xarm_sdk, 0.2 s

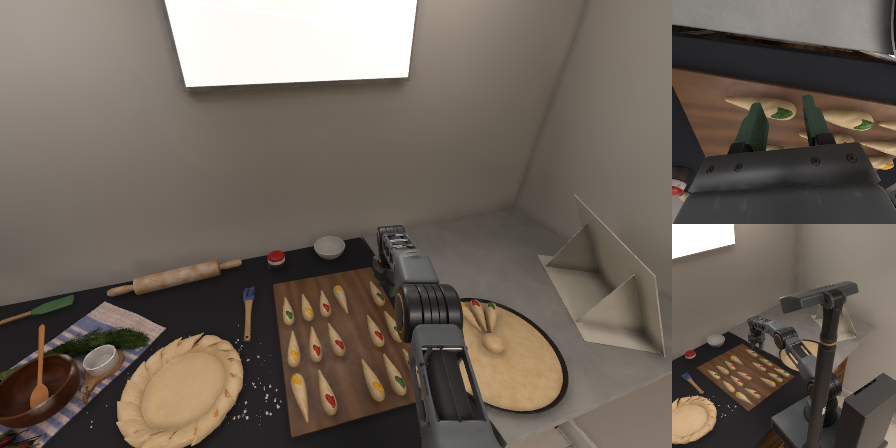R 697 -68 71, 3 -7 -100, -86 -50 1, 44. Base. Camera 29 158 739, 84 -8 -54, -9 -100 0
arm.set_servo_cartesian([696.8, -67.5, 70.9, 179.5, -4.5, -59.8])
arm.set_gripper_position(401)
base.move(0.0, 0.0, 0.0)

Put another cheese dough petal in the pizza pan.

arm.set_servo_cartesian([707.4, -29.5, 70.1, 179.8, -8.9, -41.3])
